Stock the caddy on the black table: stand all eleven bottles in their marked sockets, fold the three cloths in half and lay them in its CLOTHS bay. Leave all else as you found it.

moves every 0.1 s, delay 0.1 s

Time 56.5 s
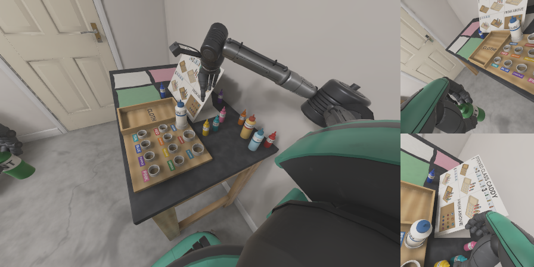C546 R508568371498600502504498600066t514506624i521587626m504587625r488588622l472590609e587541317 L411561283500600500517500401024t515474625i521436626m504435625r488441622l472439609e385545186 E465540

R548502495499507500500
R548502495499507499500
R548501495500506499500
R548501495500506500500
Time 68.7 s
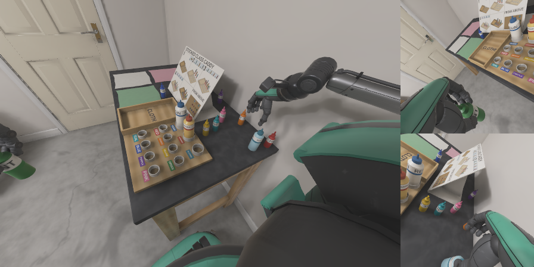C546 R558575348499600501474499597061t515509624i521585625m504585625r488585622l473583611e621529258 L411561283500600500517500401024t515474625i521436626m504435625r488441622l472439609e385545186 E465540

R520529497500495500500e499504486
R509537499e500504497
R503540500e500503505
R500535500500500499500e501501506
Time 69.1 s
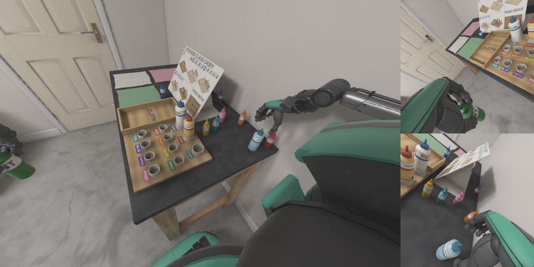C546 R568586347498600501465498594061t515509624i521585625m504585625r488585622l473584611e621530250 L411561283500600500517500401024t515474625i521436626m504435625r488441622l472439609e385545186 E465540

R500528499e500502507
R500519499
R500511500
R500505500
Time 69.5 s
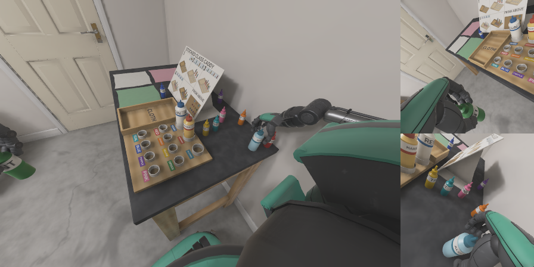C546 R568599346499600501465499594061t515509624i521585625m504585625r488585622l473584611e621530253 L411561283500600500517500401024t515474625i521436626m504435625r488441622l472439609e385545186 E465540

hold
hold
R499499501t500503500i500497500m500497500r500497500l499505499
Rt500509500i500492500m500492500r500492500l499499498
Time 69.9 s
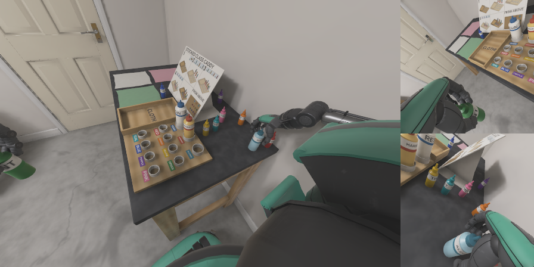C546 R568600347499600501466499594061t515509624i521585625m504585625r488585622l473584611e621530253 L411561283500600500517500401024t515474625i521436626m504435625r488441622l472439609e385545186 E465540

R499500501t500512500i500488500m500488500r500488500l499494499
Rt500511500i500488500m500488500r500488500l500492499
Rt500502500i500499500m501500500r500495500l500493500
Rt500508499i499497500m500499500r500497500l500493500
